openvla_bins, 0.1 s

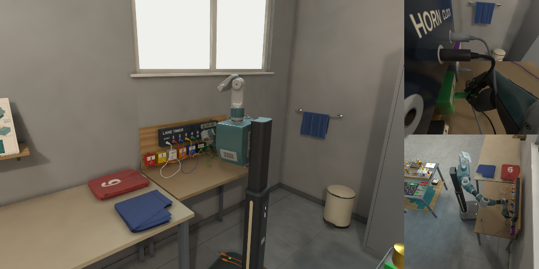R 89 127 2122, -17 68 71, 95 -8 31, 0, tips 12 42 123, 27 57 126, 6 49 124, -10 43 56, -22 42 51. Base. Camera 1556, 0 -96 -26

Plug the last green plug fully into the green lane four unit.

130 130 126 128 128 128 0 127 120 134 130 133 130 129 135 131 128 127 130 128 128 128 128 128 128
